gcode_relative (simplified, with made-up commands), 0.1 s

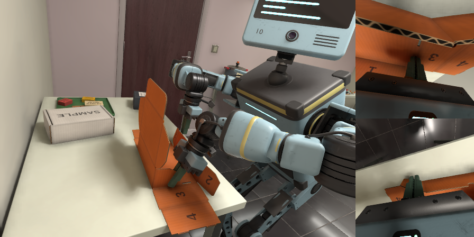R 440 -114 882, 7 0 -100, 0 100 0, 2. L 583 124 838, 45 -1 -90, 2 100 0, 3. Base. Camera 818 566 1253, -41 -83 -38, -91 38 16

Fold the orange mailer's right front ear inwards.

T1 G91 G1 X4.6 Y-6.7 Z-10.8 A0.0 B0.0 C0.0 S5.9
T2 G91 G1 X0.0 Y0.0 Z0.0 A0.0 B0.0 C0.0 S3.9
